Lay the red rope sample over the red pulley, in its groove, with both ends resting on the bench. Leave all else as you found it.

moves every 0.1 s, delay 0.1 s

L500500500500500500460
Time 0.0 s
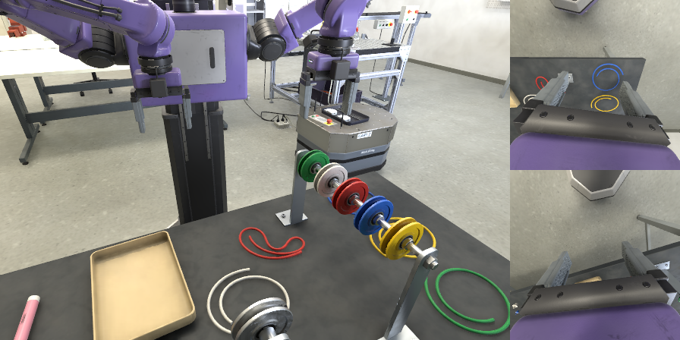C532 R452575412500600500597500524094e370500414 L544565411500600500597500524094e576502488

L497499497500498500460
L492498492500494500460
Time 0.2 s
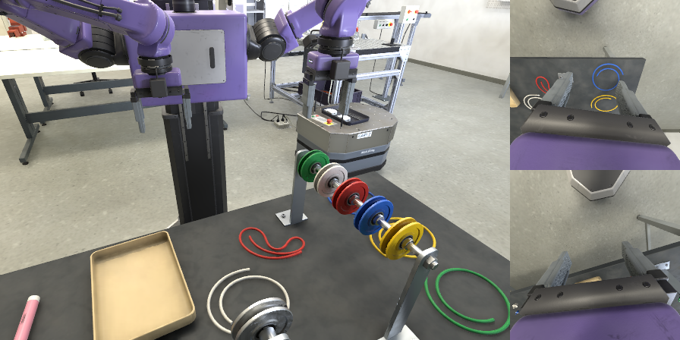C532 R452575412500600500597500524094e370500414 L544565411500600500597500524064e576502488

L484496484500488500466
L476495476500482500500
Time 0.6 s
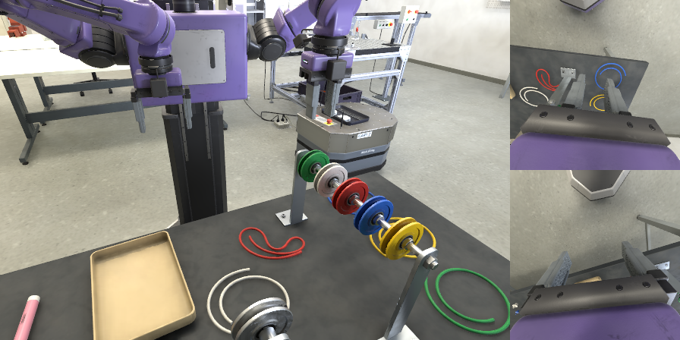C532 R452575412500600500597500524094e370500414 L539564405500600500592500538022e572498483

L455490454499468500500e455479454
L452490452499465500500e450483453
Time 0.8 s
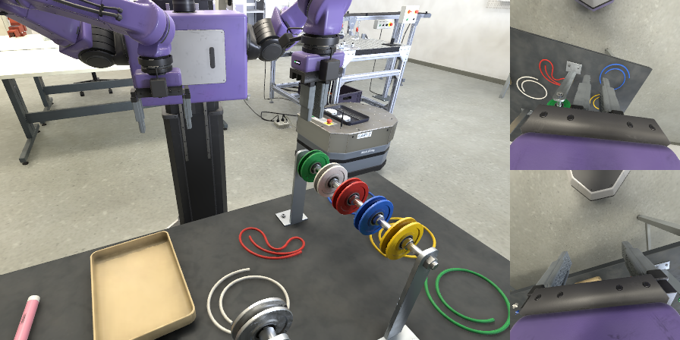C532 R452575412500600500597500524094e370500414 L532563398500600501585499553020e566493476

L451491450499464500500e445488455
L451491450499464500500e443493456
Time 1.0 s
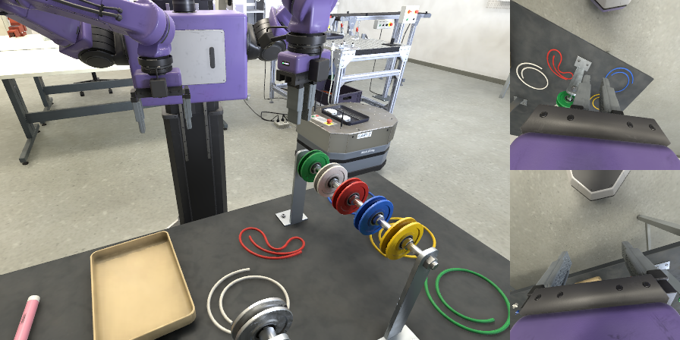C532 R452575412500600500597500524094e370500414 L524561390501600501572499569020e557490468

L454501453499466501500
L460517459499470501500
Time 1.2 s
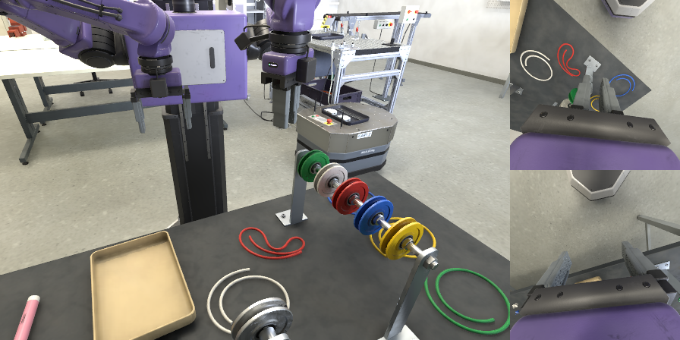C532 R452575412500600500597500524094e370500414 L516560381501600501556499583020e548488460

L470535468499477501500
L480549478499484500500
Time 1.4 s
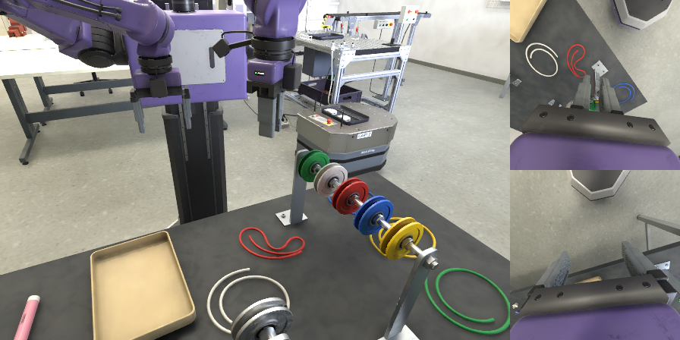C532 R451575412500600500597500524094e370500414 L509563375500600501541499591020e539489453

L488556487499490500500e489522478
L493560492499494500500e495523481
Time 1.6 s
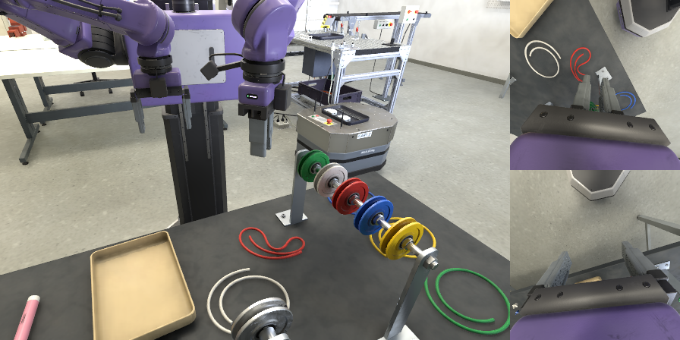C532 R452575412500600500597500524094e370500414 L506571371500600501533499594020e534493447

L495560495499496500500e497524482
L496559495499497500500e496524483
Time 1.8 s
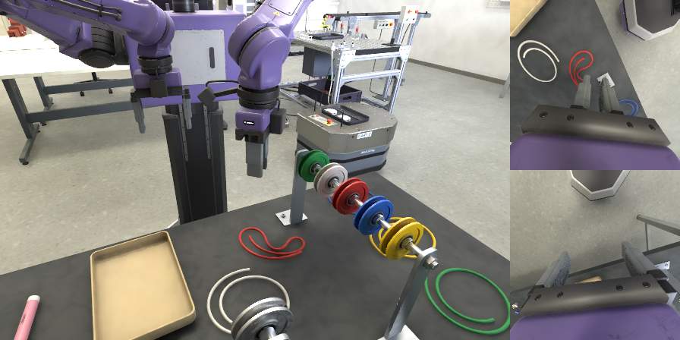C532 R452575412500600500597500524094e370500414 L505581370500600501530499595020e533497444

L497551496499497500500
L498540497
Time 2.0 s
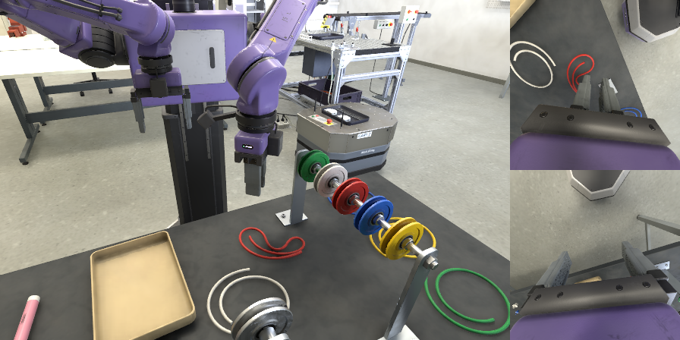C532 R452575412500600500597500524094e370500414 L504591369500600501528499596020e532501441

L499525499
L500513500
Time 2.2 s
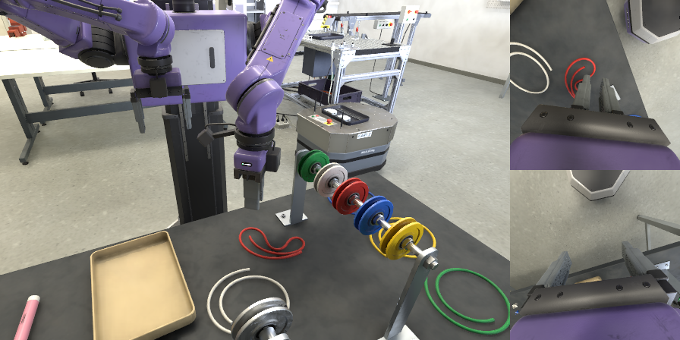C532 R452575412500600500597500524094e370500414 L504598368500600501527499596020e531504438

L500505500
hold
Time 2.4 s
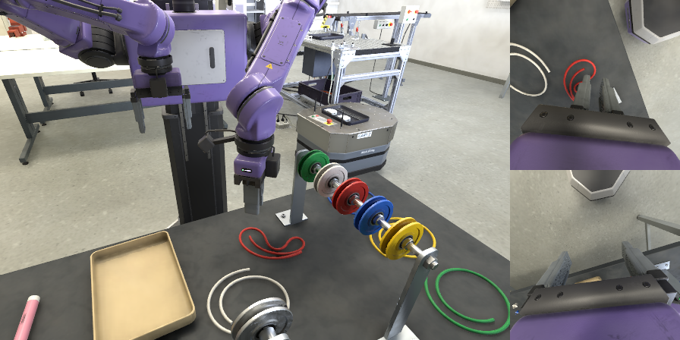C532 R452575412500600500597500524094e370500414 L504600368500600500527500596020e531506437

hold
L500502500
L500509500500499500500
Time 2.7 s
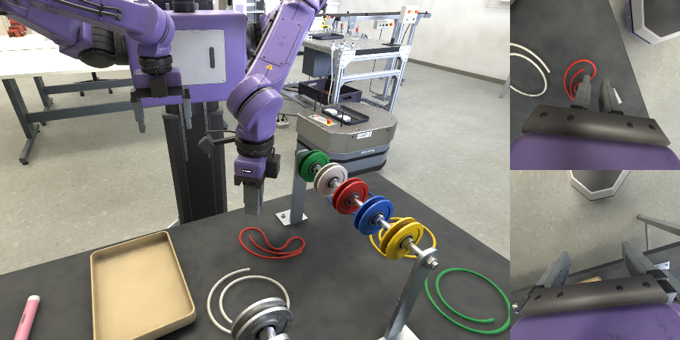C532 R452575412500600500597500524094e370500414 L504600368500600500527500596020e531506437

L500517501
L500523501
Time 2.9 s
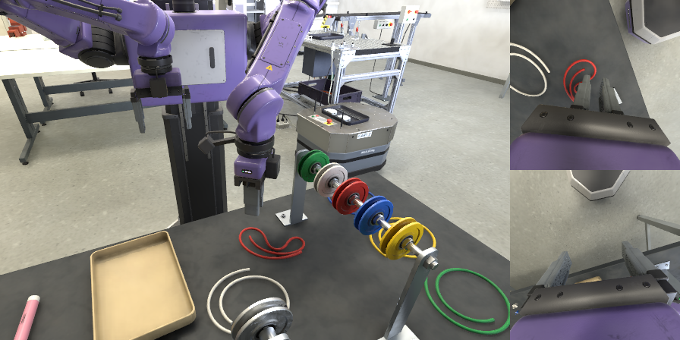C532 R452575412500600500597500524094e370500414 L504600368500600500527500596020e531506437

L500524500500499500500
L500521500
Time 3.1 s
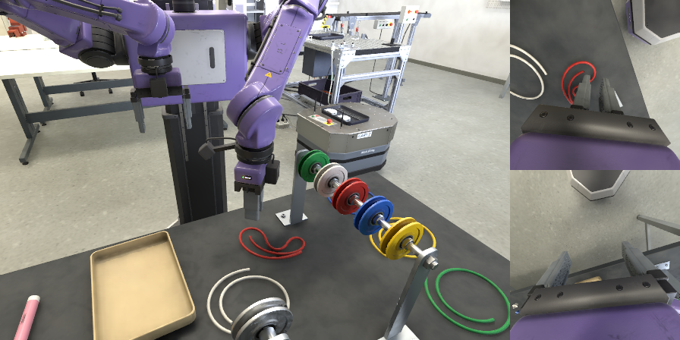C532 R452575412500600500597500524094e370500414 L504604368500600500526500597020e530508436

L500518500
L500516501
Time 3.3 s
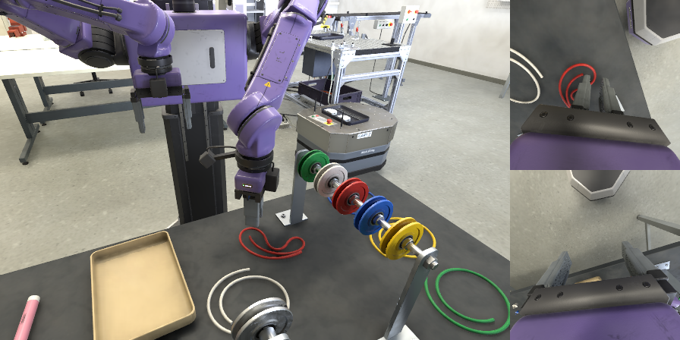C532 R452575412500600500597500524094e370500414 L504608368500600500525500597020e530510435

L500515500e501509497
L500511500e502507498
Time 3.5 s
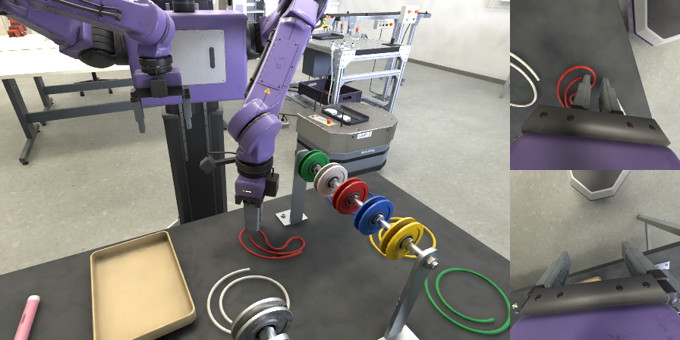C532 R452575412500600500597500524094e370500414 L504610368500600500525500597020e529511434

hold
hold
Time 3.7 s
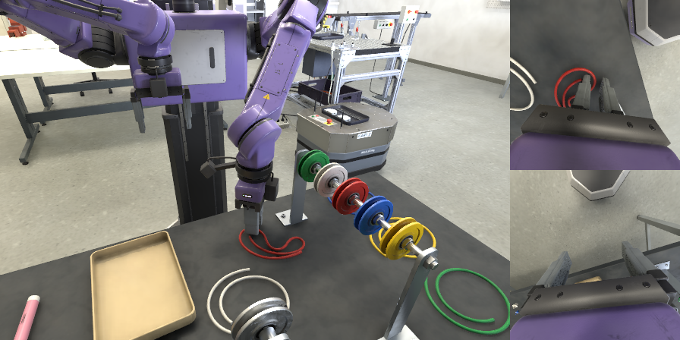C532 R452575412500600500597500524094e370500414 L504613368500600500525500597020e530513434

hold
L500500501500500500480
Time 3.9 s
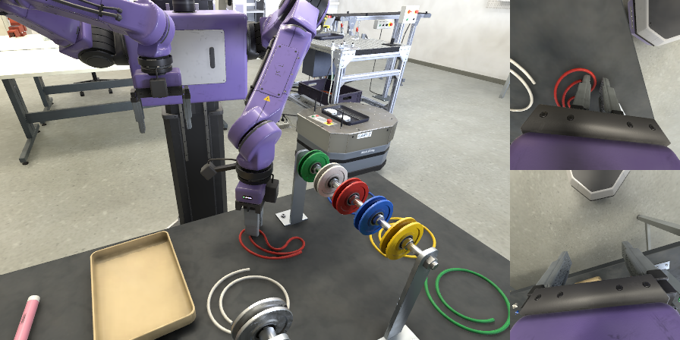C532 R452575412500600500597500524094e370500414 L504614368500600500525500597020e530513434

hold
hold
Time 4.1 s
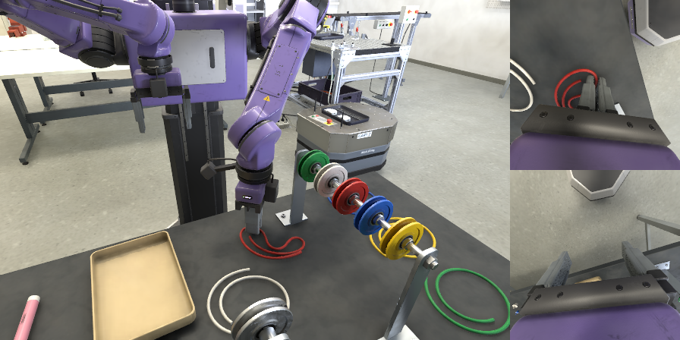C532 R452575412500600500597500524094e370500414 L504614368500600500525500597004e530513434

hold
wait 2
L500489500500501500500
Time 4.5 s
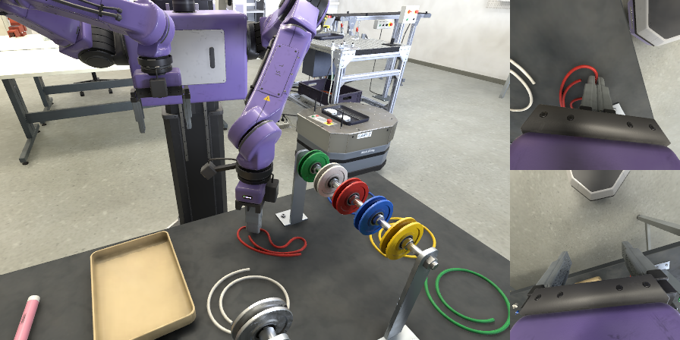C532 R452575412500600500597500524094e370500414 L504614368500600500525500597004e530513434

L500477499500503500500
L500459498500507500500
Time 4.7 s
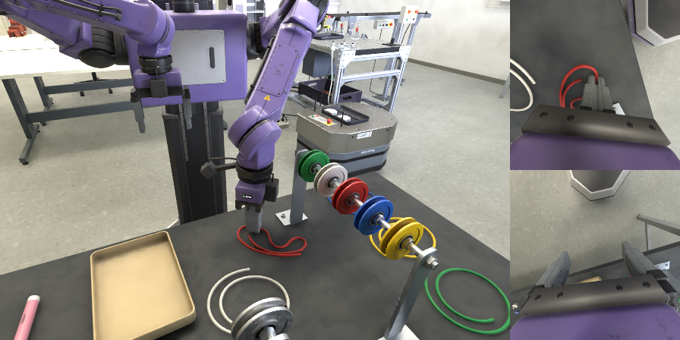C532 R452575412500600500597500524094e370500414 L504612368500600500526500597004e530513434

L501447498501510500500e507479512
L502437497502515499500e507479512
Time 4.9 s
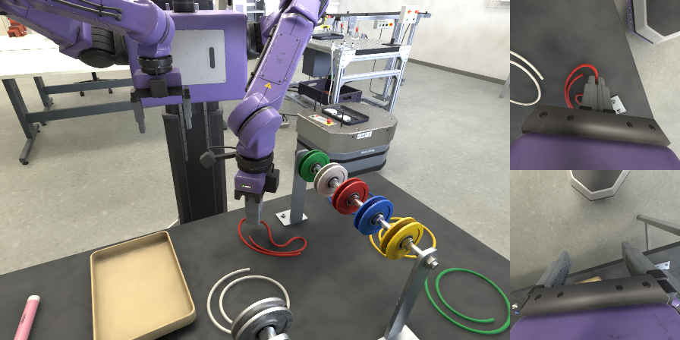C532 R452575412500600500597500524094e370500414 L504608368500600500528500596004e530510435

L502434496504519498500e504483510
L503438495506525497500e497490505
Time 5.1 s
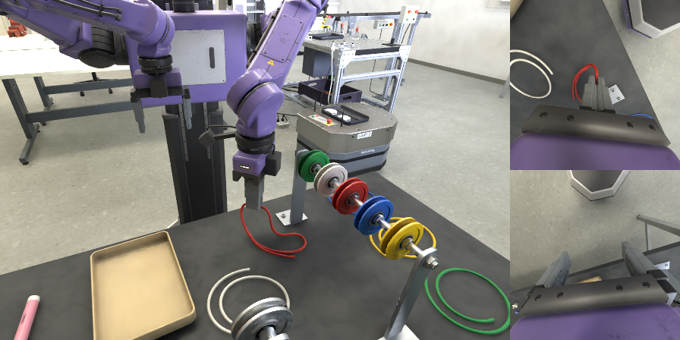C532 R452575412500600500597500524094e370500414 L504595368500600501538499593004e532506438

L503445495508530495500e492497500
L503453494508535494500
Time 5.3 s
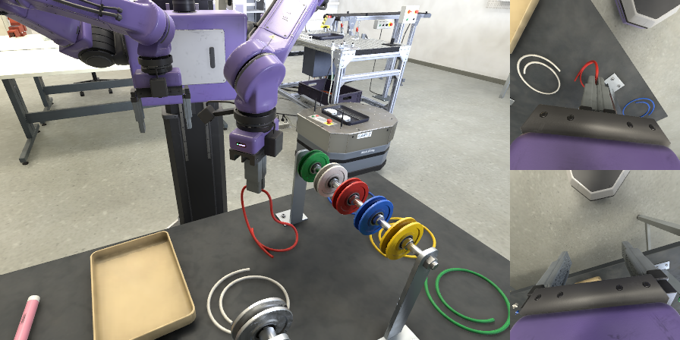C532 R452575412500600500597500524094e370500414 L505584367502600504551495586004e532503439

L504457492508539493500
L504460492507542492500
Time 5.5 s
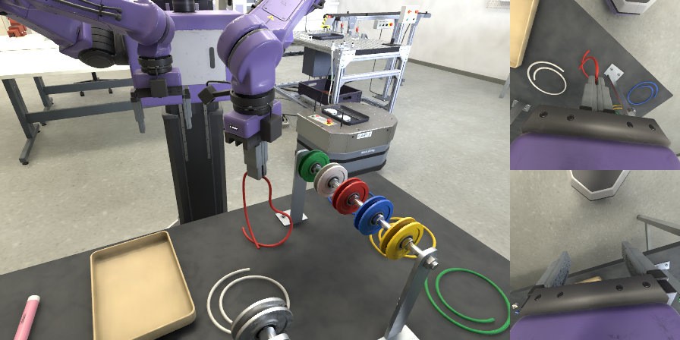C532 R452575412500600500597500524094e370500414 L505576366507599507567490574004e530503439

L505461492506543491500
L505461492504544490500
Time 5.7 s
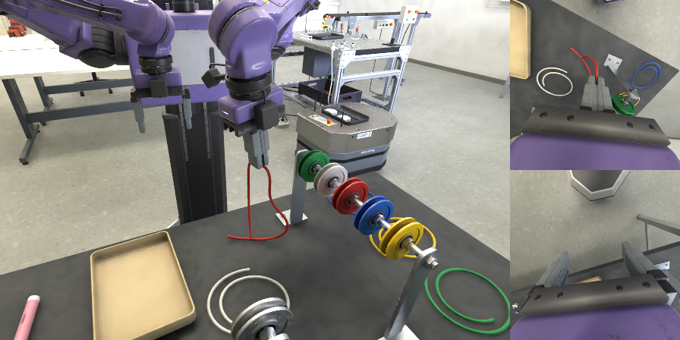C532 R452575412500600500597500524094e370500414 L506569364513599509582484554004e528504438

L505461491503544490500e491496500
L505460489502543490500e495495502
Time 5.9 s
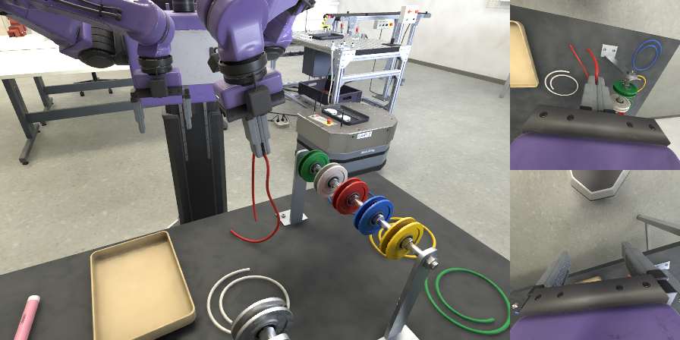C532 R452575412500600500597500524094e370500414 L507563363521598507592478531004e525503438

L506460487501543490500e498494504
L508460485499543489500e501490506
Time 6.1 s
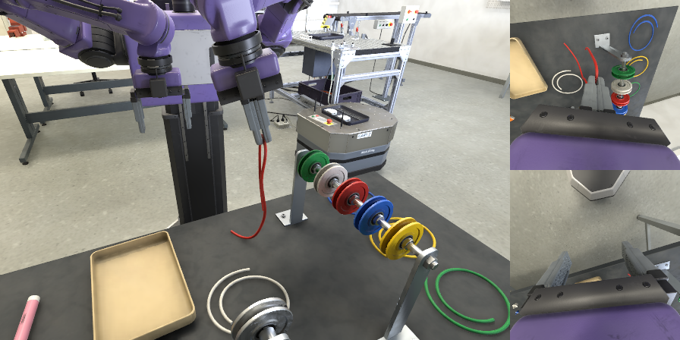C532 R452575412500600500597500524094e370500414 L507558362526597503596474513004e524502438

L510460482498543489500e505491507
L511459477496542488500e509492507
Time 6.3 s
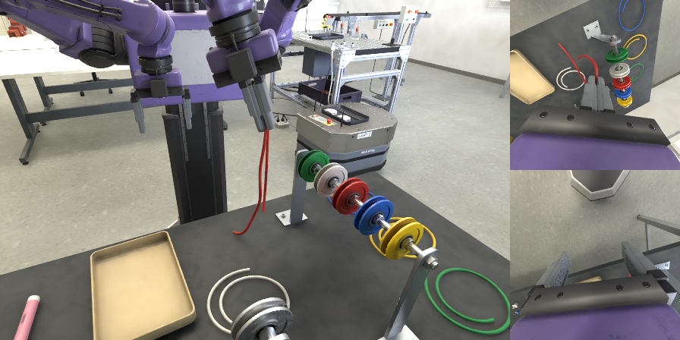C532 R452576412500600500597500524094e370500414 L509551359531595496594469489004e524501439

L514458473494541488500e511493506
L516457469492539487500e514494507
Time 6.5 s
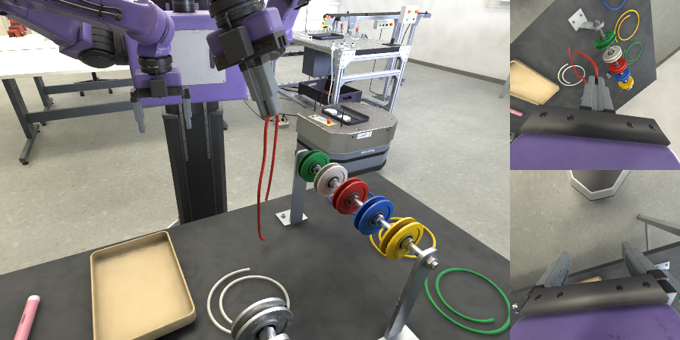C532 R452575412500600500597500524094e370500414 L511543355536592484583460462004e525500440

L518457467490538487500
L520458467488534488500
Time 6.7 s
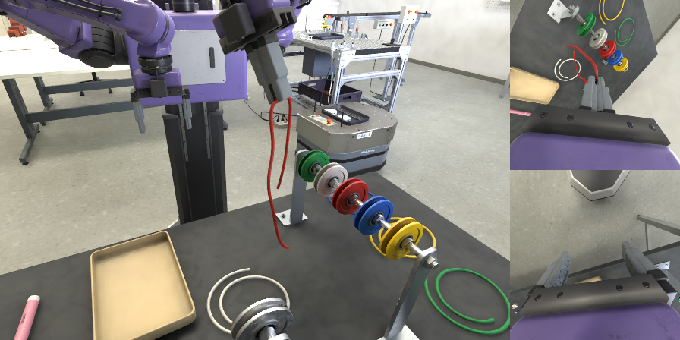C532 R452575412500600500597500524094e370500414 L514535349537588471570453446004e527499441

L523461470487530490500
L533468479489525492500
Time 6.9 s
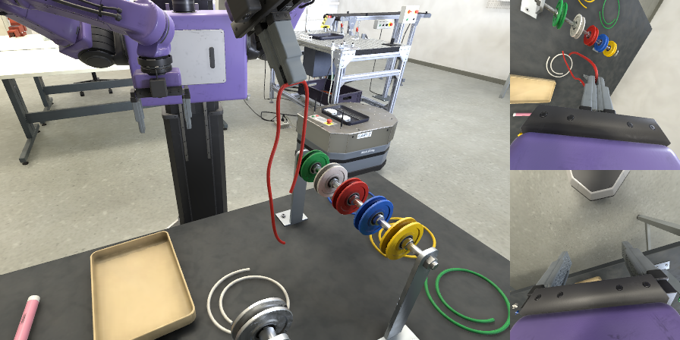C532 R452575412500600500597500524094e370500414 L516530345537585462558447438004e530498442

L543477489492520495500e543501517
L553487500495515497500e549504520
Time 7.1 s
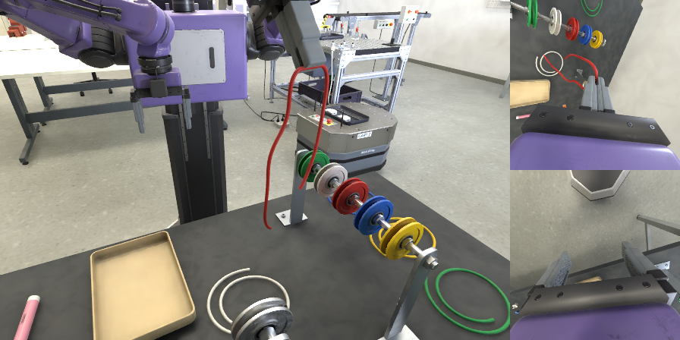C532 R452575412500600500597500524094e370500414 L522523340533579448542438433004e534497444

L556495507497511499500e549507522
L555503513500507500500e544508523
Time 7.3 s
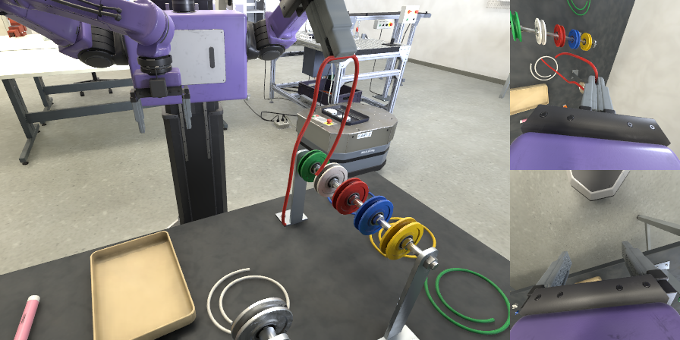C532 R452575412500600500597500524094e370500414 L529521340531577444536436432004e542497447

L548509516502504502500
L534522513506501503500
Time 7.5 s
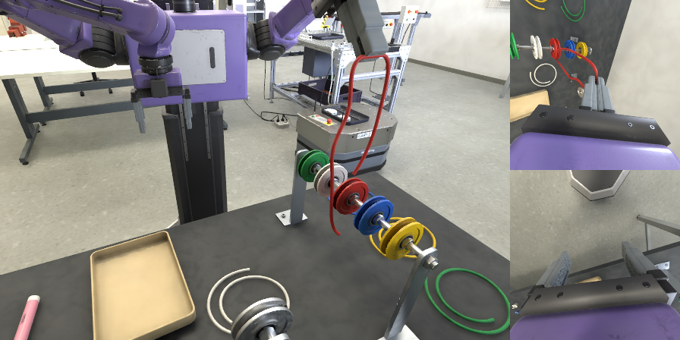C532 R452575412500600500597500524094e370500414 L538521342528576442533435431004e550499451

L518535508508500504500
L502541501510500504500
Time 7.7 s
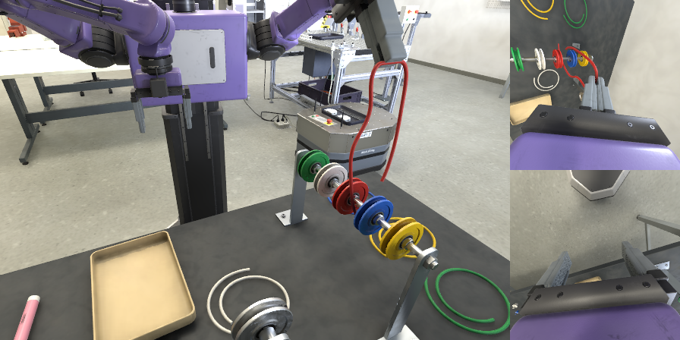C532 R452575412500600500597500524094e370500414 L547525345525579444533438428004e556500454

L492540496511500504500
L484533493511500505500
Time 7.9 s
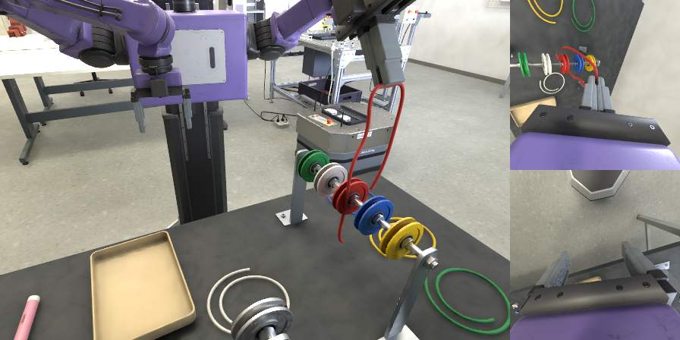C532 R452575412500600500597500524094e370500414 L547532345523583449534443425004e557502454

L480527492510500505500e481512478
L479522492508500504500e481512479
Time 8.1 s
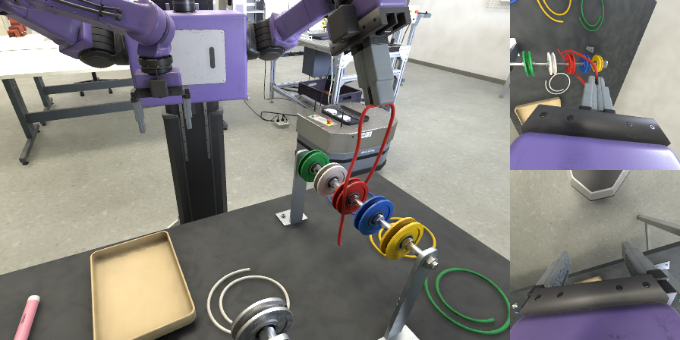C532 R452575412500600500597500524094e370500414 L544538344521586454536450421004e554504450

L482518493507500503500
L488512495
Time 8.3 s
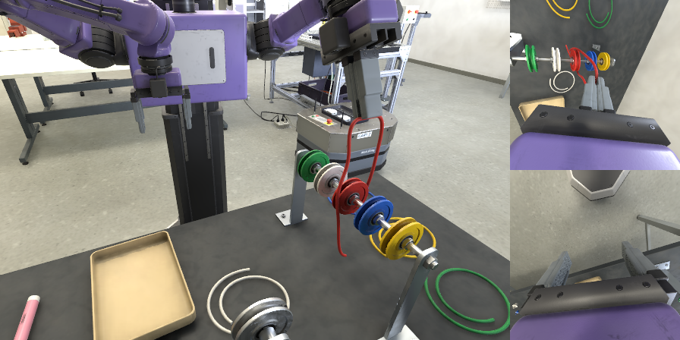C532 R452575412500600500597500524094e370500414 L541541343519589458537454420004e551506447

hold
hold
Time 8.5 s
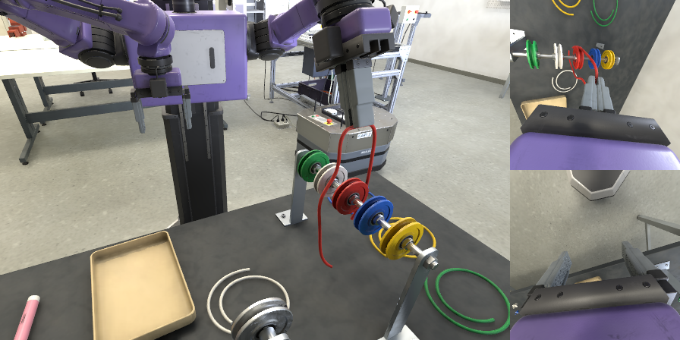C532 R452575412500600500597500524094e370500414 L539543342518590461538457418004e548507444

hold
hold
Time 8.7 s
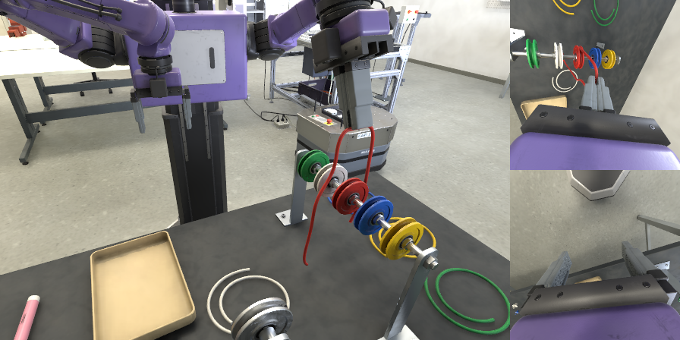C532 R452575412500600500597500524094e370500414 L538544342518590461538457418004e548507444

hold
hold
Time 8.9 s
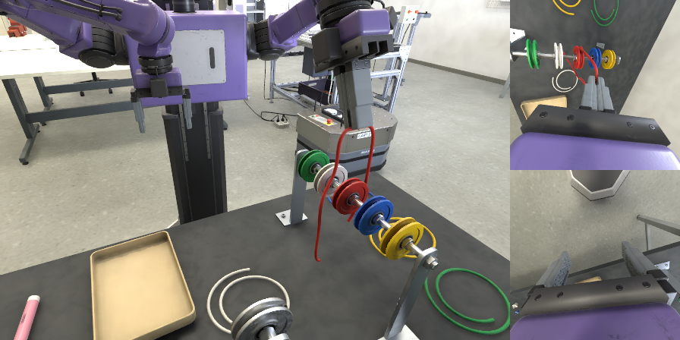C532 R452575412500600500597500524094e370500414 L538544342518590461538457418004e548507444

hold
hold
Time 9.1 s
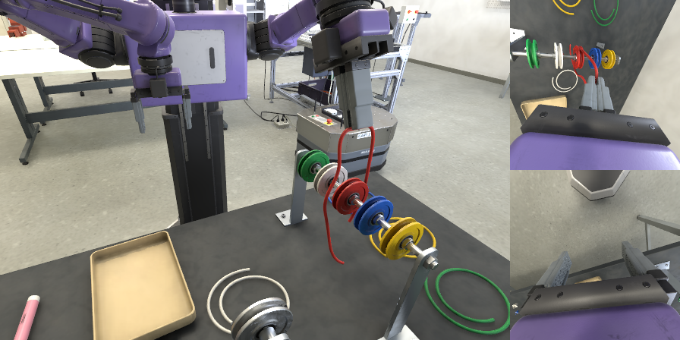C532 R452575412500600500597500524094e370500414 L538544342518590461538457418004e548507444

hold
hold
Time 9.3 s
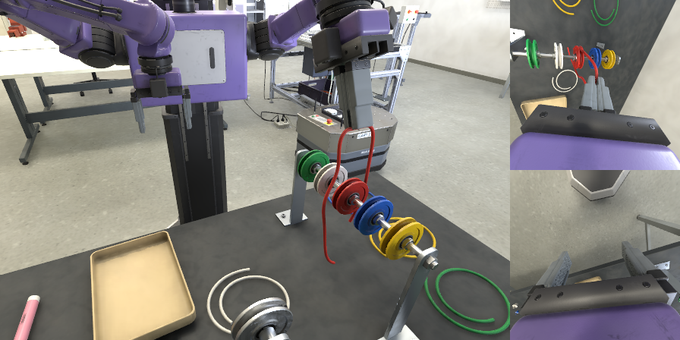C532 R452575412500600500597500524094e370500414 L538544342518590461538457418004e548507444

hold
hold
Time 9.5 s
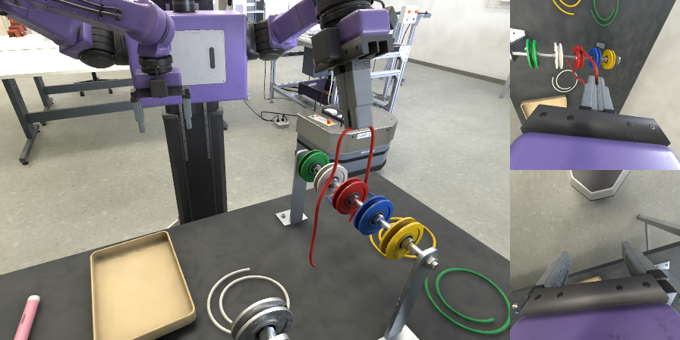C532 R452575412500600500597500524094e370500414 L538544342518590461538457418004e548507444

hold
hold
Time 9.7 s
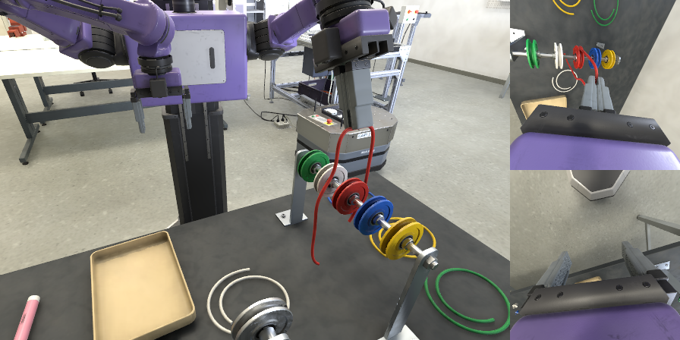C532 R452575412500600500597500524094e370500414 L538544342518590461538457418004e548507444

hold
hold
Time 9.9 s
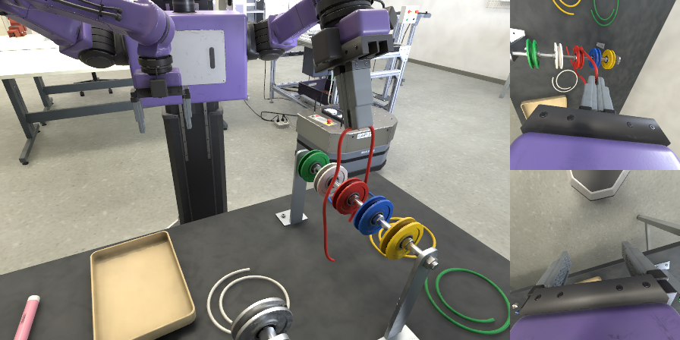C532 R452575412500600500597500524094e370500414 L538544342518590461538457418004e548507444

hold
hold
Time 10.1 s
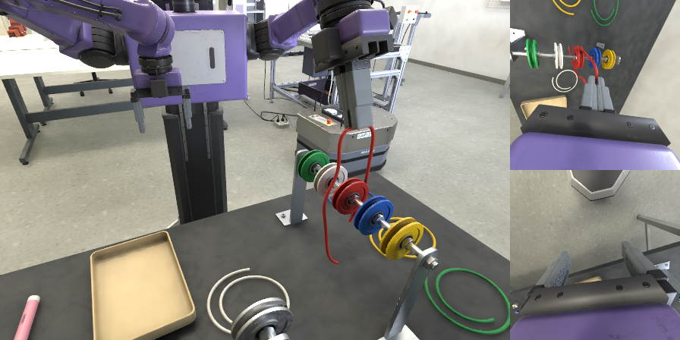C532 R452575412500600500597500524094e370500414 L538544342518590461538457418004e548507444

hold
hold
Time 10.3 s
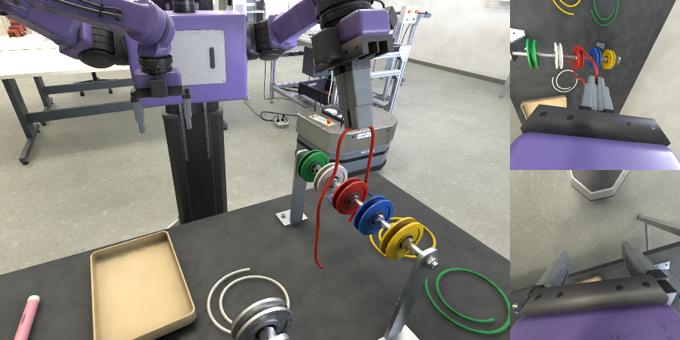C532 R452575412500600500597500524094e370500414 L538544342518590461538457418004e548507444

hold
hold
